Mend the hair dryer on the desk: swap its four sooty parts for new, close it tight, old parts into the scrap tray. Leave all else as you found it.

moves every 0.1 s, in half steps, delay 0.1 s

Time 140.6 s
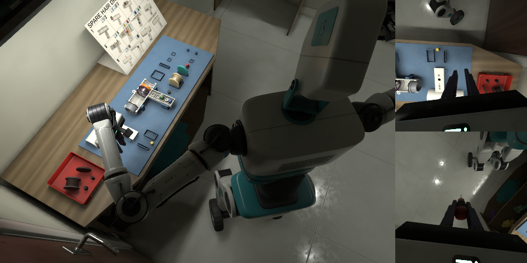C564 R653706425500600500400500501029e705673384 L433743350498600500469499405022e457688281

L598516562499522497500e471500539
L572528544501516498500e479498531
L542536526502510497500e489498517
L519526511e496500507
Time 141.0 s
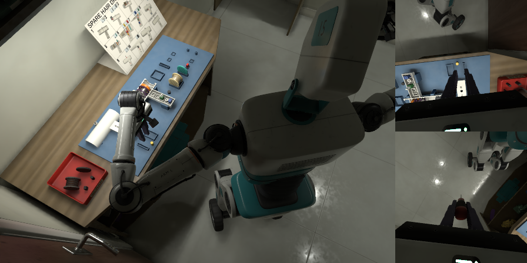C564 R653706425500600500400500501029e705673384 L450748361499600500456499410022e452688287

L507510504501502498500
L502502501
hold
hold
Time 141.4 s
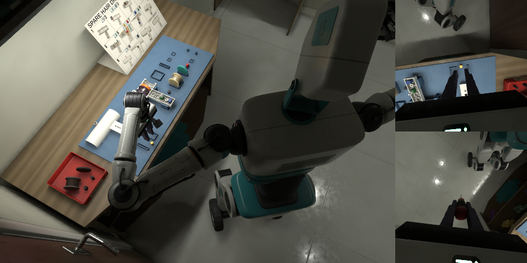C564 R653706425500600500400500501029e706673384 L452750362500600500454500411022e452688287

hold
L500524500
L500550500
L502564501
L502564501
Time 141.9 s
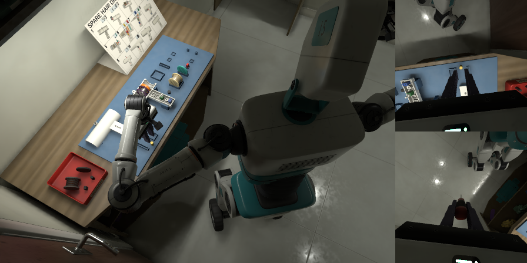C564 R653706425500600500400500501029e706673384 L452757362500600500455500411022e452687287

L500556500500500500500e496502507
L500544500e496504507
L500524500
L500508500
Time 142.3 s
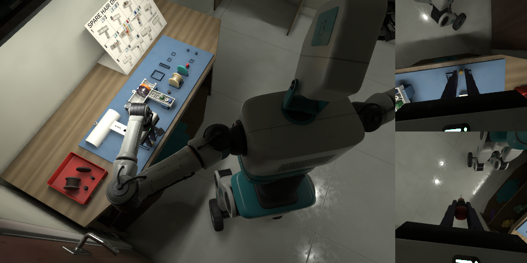C564 R653706425500600500400500501029e706673384 L452769362500600500455500411022e451687289

hold
hold
L500500500500500500478
hold
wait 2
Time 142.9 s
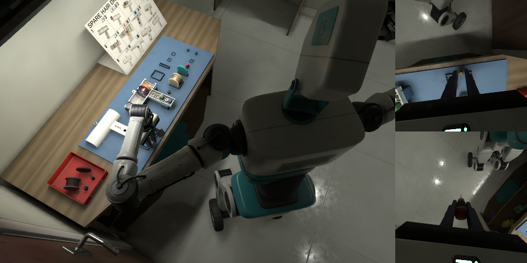C564 R653706425500600500400500501029e706673384 L452769362500600500455500411012e451687289

hold
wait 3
L500476500
L502448501
L502422508
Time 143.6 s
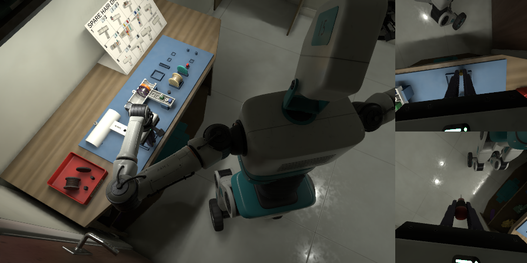C564 R653706425500600500400500501029e706673384 L452765362500600500455500411012e452687288

L501408520e488510518
L502416554
L504438587
L505466610
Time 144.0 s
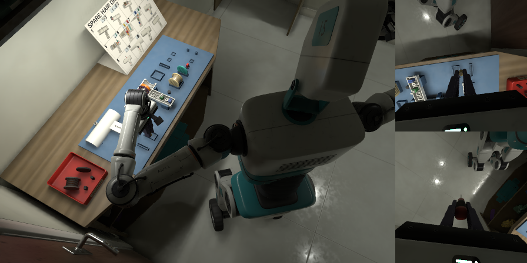C564 R653706425500600500400500501029e706673384 L452747371500600500454500411012e446687299

L507488621
L508498624
L507500625
L505502624
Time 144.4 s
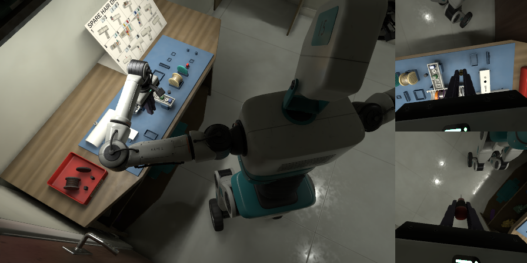C564 R653706425500600500400500501029e706673384 L454744396500600499454499411012e441687327

Re500500500 L504508619e510496610
L504536594
L503562567
L499568533
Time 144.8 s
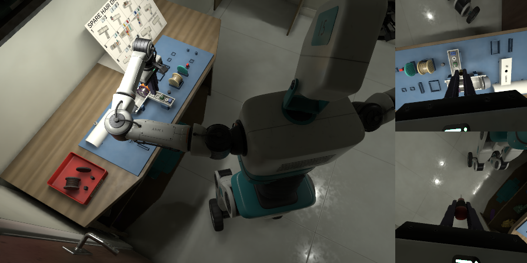C564 R653706425500600500400500501029e706673384 L455749419500600499455499411012e443688347

L498552511
L499528502
L499510497
hold
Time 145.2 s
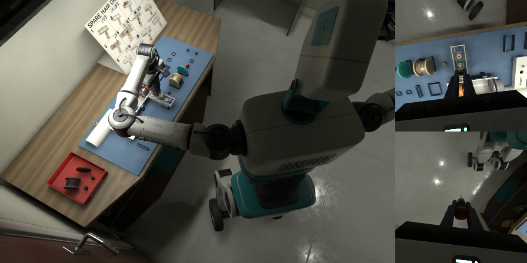C564 R653706425500600500400500501029e705673384 L455758422500600500455500411012e443690348

hold
hold
L499504502
L499506502
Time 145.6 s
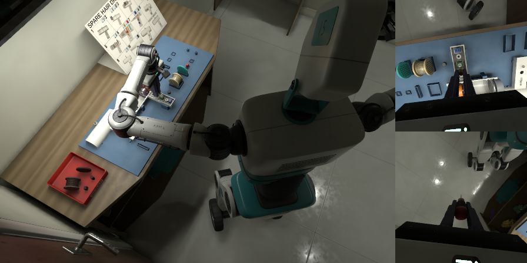C564 R653706425500600500400500501029e705673384 L455759422500600500455500411012e443690347

L499510502
L500514500
L500516500
L498512499
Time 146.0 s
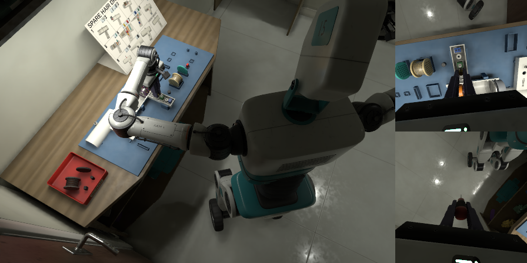C564 R653706425500600500400500501029e705673384 L455762422500600500455500411012e443691348

L498506499
L500502500
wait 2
L500502500500500500515
L500502500500500500510
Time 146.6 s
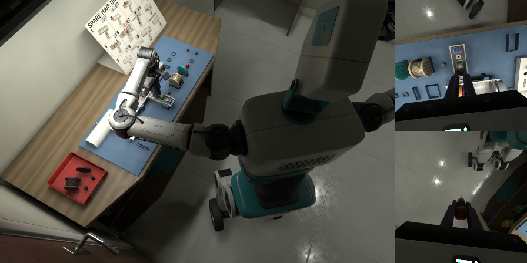C564 R653706425500600500400500501029e705673384 L455762422500600500455500411012e443691348

hold
hold
hold
hold
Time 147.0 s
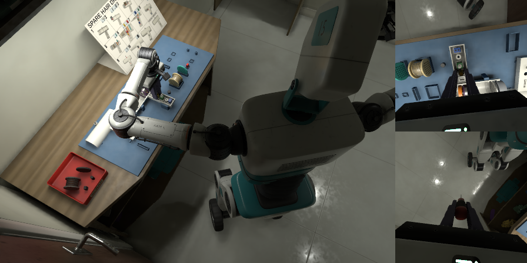C564 R653706425500600500400500501029e705673384 L455762422500600500455500411022e443691348

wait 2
L500474500
L501444503
L512420515
L527414531
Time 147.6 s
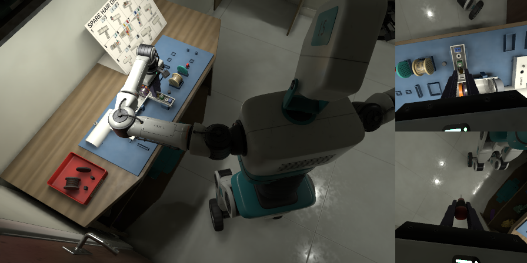C564 R653706425500600500400500501029e706673384 L455754422500600500455500411022e443689349

L548440557
L567476579
L574504584e543492590
L568518578
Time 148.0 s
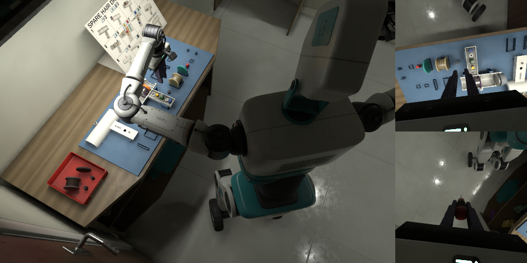C564 R653706425500600500400500501029e706673384 L467744436500600500454500411022e451686366

L546532553
L524542528
L507530512
hold
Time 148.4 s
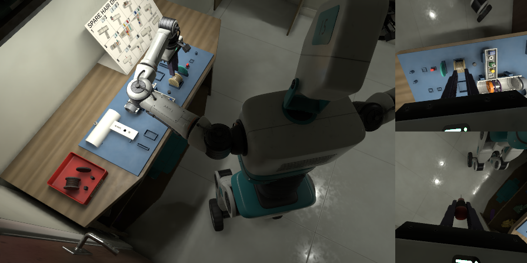C564 R653706425500600500400500501029e706673383 L476751446500600499455499411022e456688374

hold
hold
hold
L500500500500500500530
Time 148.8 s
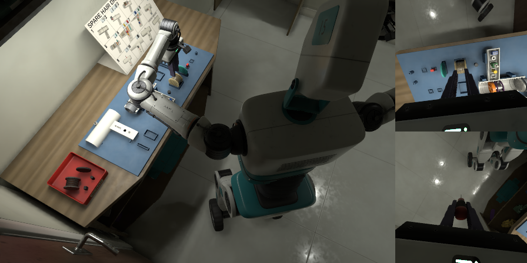C564 R653706425500600500400500501029e706673383 L476751446500600500455500411022e455688374

hold
hold
hold
hold
hold
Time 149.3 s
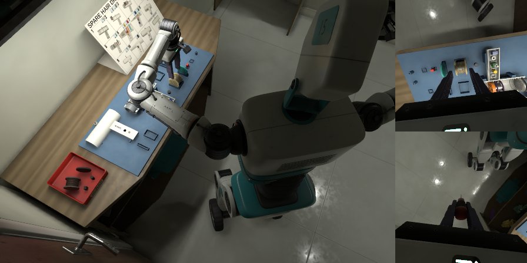C564 R653706425500600500400500501029e706673384 L476751446500600500455500411052e456688374

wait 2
L500512500
L500534500
L499546502
L499542502
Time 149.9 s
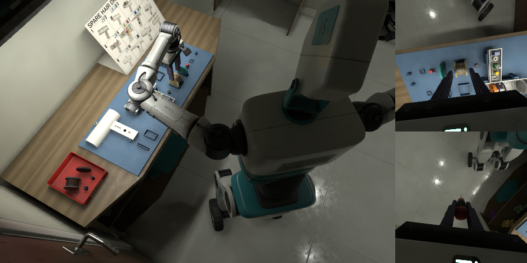C564 R653706425500600500400500501029e706673384 L476757446500600500455500411052e456691374

L500530500
L500514500
hold
hold
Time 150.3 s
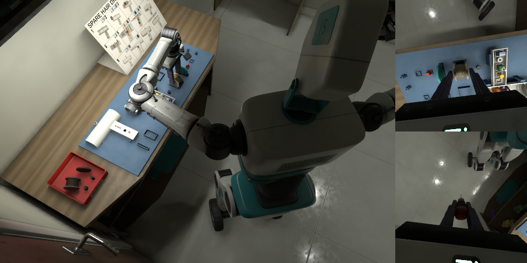C564 R653706425500600500400500501029e706673384 L476761446500600500455500411052e456692374

L500500500501500498460
L500500500501500498460
L500500500500500500460
hold
L500498500500500500490
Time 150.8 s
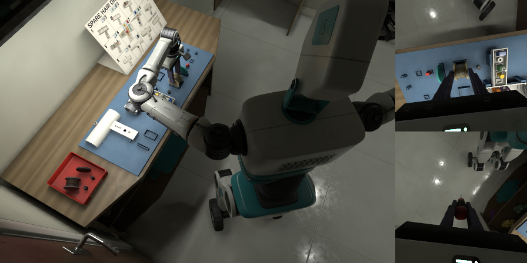C564 R653706425500600500400500501029e706673384 L476761446500600500455500411041e456692374

L500498500500500500490
L500500500500500500490
L500500500
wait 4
L500476500
L498450499
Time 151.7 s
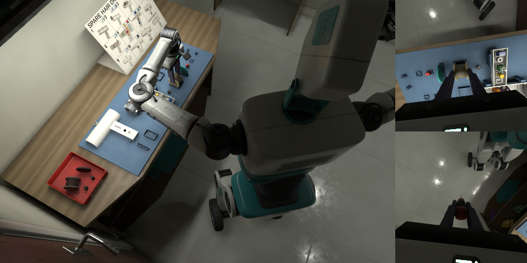C564 R653706425500600500400500501029e706673384 L476759446500600500455500411041e455692374

L493424496
L482408488
L455416470
L427440451
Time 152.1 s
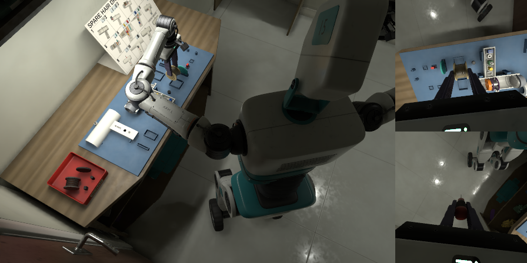C564 R653706425500600500400500501029e706673384 L471742443500600501455501411041e453685370

L409468438
L402488434
L402496434
L402498434
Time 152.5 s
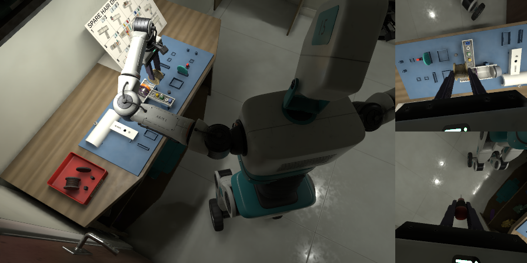C564 R653706425500600500400500501029e706673383 L450737429501600501455501411041e446685355

L404508435
L411524439
L441556462
L474580485
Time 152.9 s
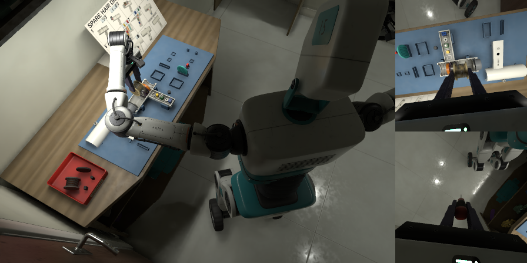C564 R653706425500600500400500501029e706673383 L432743417501600500455501411041e442687343

L495574497
L500552500
L502526501
hold
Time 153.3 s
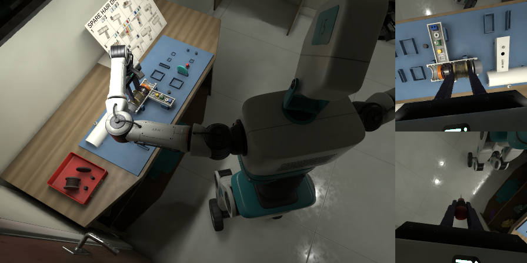C564 R653706425500600500400500501029e706673383 L432755417500600500455500411041e442690342

hold
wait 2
L501502498
L499506497
L498510499
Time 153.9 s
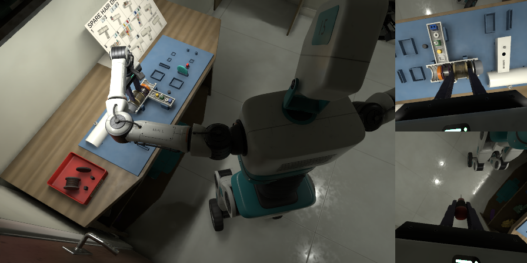C564 R653706425500600500400500501029e706673384 L432756416500600500455500411041e442690342

L500512500
L502514501
L500514500
hold
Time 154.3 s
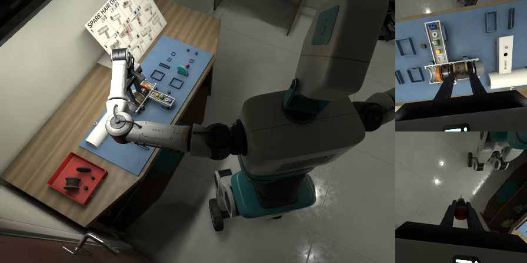C564 R653706425500600500400500501029e706673384 L432759417500600500455500411041e442690342

L500502500
hold
hold
L500502500500500500515
L500502500500500500506
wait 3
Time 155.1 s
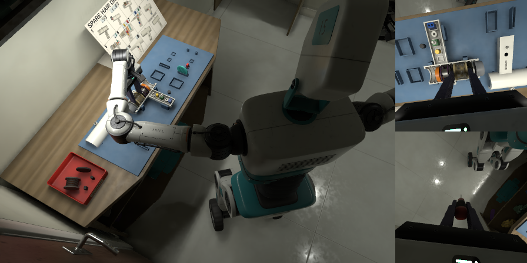C564 R653706425500600500400500501029e706673384 L432759417500600500455500411041e442690342

hold
hold
hold
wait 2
L500474500
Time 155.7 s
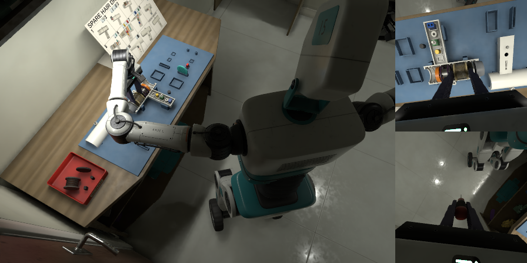C564 R653706425500600500400500501029e706673384 L432759417500600500455500411047e442690342

L503448502e498482503
L517430514e502478516
L536428529e508480534
L560454550
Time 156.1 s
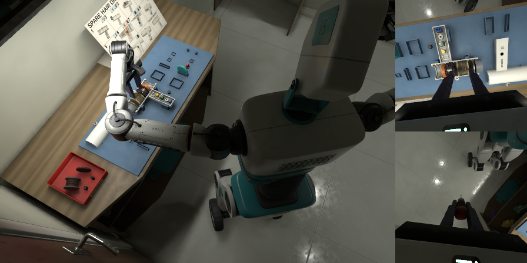C564 R653706425500600500400500501029e706673384 L436746420500600500455500411047e443686345

L578484567
L586498576
L586500576
L586500576
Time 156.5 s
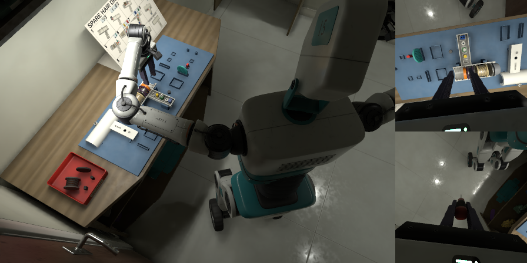C564 R653706425500600500400500501029e706673384 L453743435500600500455500411047e448686361

L586500576
L586500576
L586502576
L583510571
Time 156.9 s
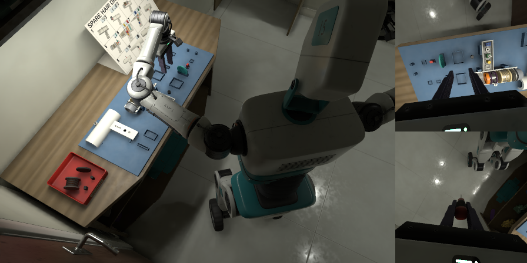C564 R653706425500600500400500501029e706673384 L472744452500600500455500411047e459686379

L572522561
L547534541
L523538523
L507526507
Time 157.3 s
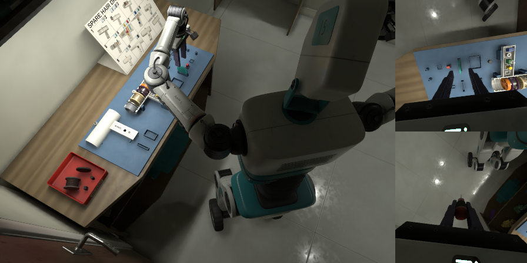C564 R653706425500600500400500501029e706673384 L484750461500600499455499411047e469688388

hold
hold
hold
hold
L500500500500500500471
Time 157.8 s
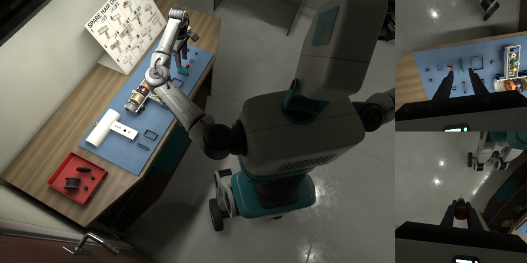C564 R653706425500600500400500501029e706673384 L484751462500600500455500411047e469688388

hold
hold
hold
hold
hold
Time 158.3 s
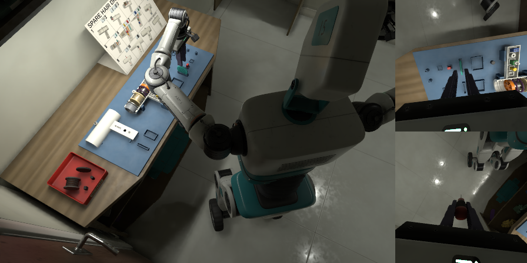C564 R653706425500600500400500501029e706673384 L484751462500600500455500411018e469688388

hold
hold
L500512500
L500532500
L498546499
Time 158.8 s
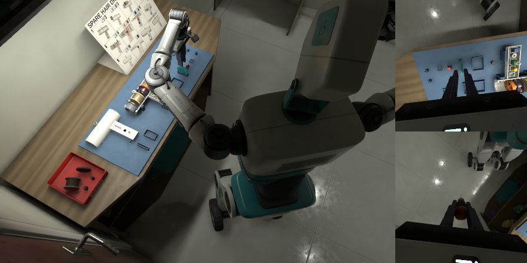C564 R653706425500600500400500501029e706673384 L484754462500600500455500411018e469690388

L500544500
L500532500
hold
hold
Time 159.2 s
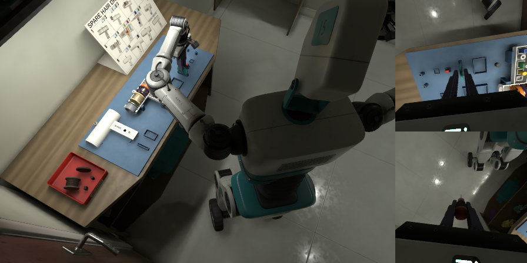C564 R653706425500600500400500501029e706673384 L484761462500600500455500411018e469693388

hold
L500500500500500500482
hold
hold
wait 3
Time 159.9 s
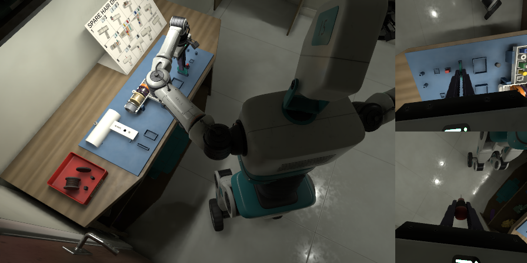C564 R653706425500600500400500501029e706673384 L484761462500600500455500411005e469693388

hold
hold
L500474500
L497444498
L487414494
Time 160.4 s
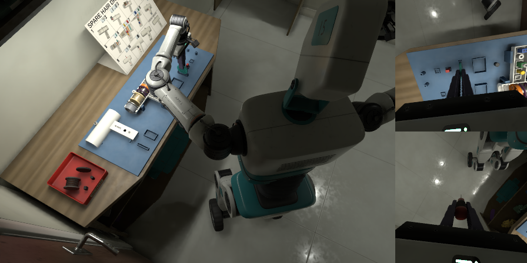C564 R653706425500600500400500501029e706673384 L484755462500600500454500411005e469690388

L472402484
L441418465e466460468
L411448449e449472446
L393476440
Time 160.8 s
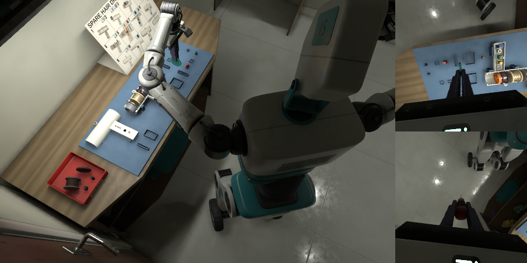C564 R653706425500600500400500501029e706673384 L472738455500600501454500411005e461682381

L388492436
L388502436
L395512441
L427548458
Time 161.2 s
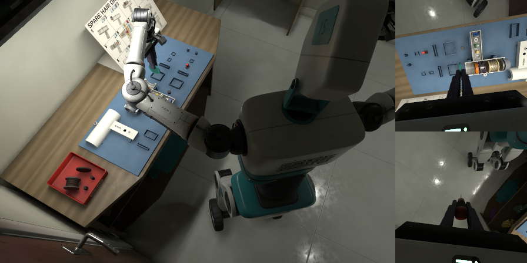C564 R653706425500600500400500501029e706673383 L448738441500600500454501411005e451683367

L464584478
L487582494
L497558498
L500530500
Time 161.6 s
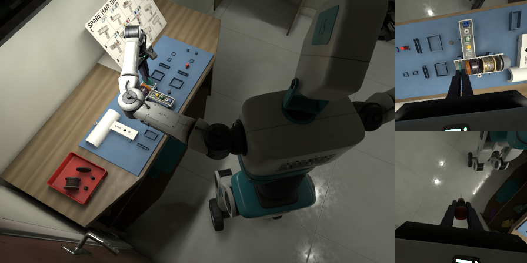C564 R653706425500600500400500501029e706673383 L443754438500600500454500411005e449689363

hold
hold
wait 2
L500504500
L502506501
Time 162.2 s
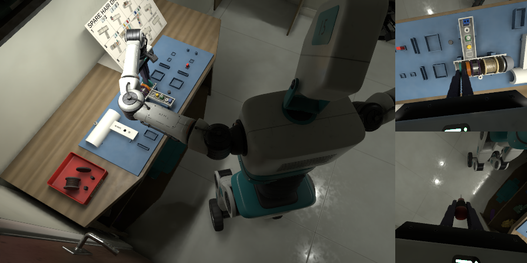C564 R653706425500600500400500501029e706673384 L443755438500600500455500411005e449689363

L502510501
L500514500
L500516500
L500512500
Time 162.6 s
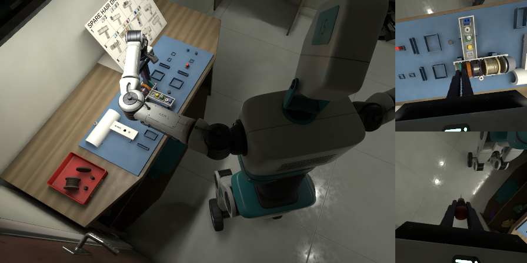C564 R653706425500600500400500501029e706673384 L443758438500600500454500411005e449691363

L500506500
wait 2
L500502500500500500514
L500502500500500500509
hold
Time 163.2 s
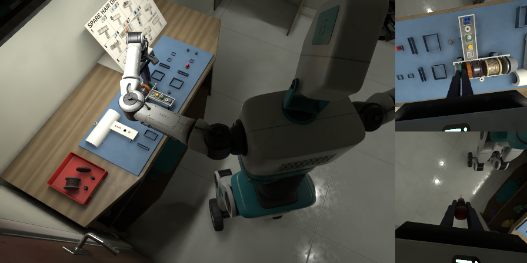C564 R653706425500600500400500501029e706673384 L443759438500600500455500411005e449691363

hold
hold
L500500500
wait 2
L500474500
